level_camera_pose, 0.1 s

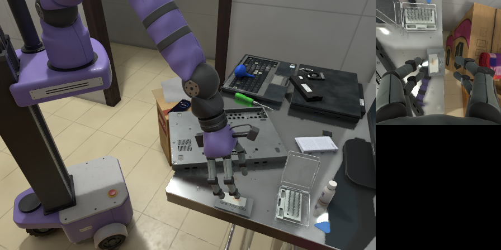R 102 518 410, 31 91 -29, -37 -16 -91, 66, tips 18 -41 147, 18 41 147, -18 41 147, -18 -41 147. Camera 1311, -1 64 77, 100 1 0
R525630353531591471463484409066t500500500i500500500m500500500r500500500

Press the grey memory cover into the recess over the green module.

R525630353530591473463485408066
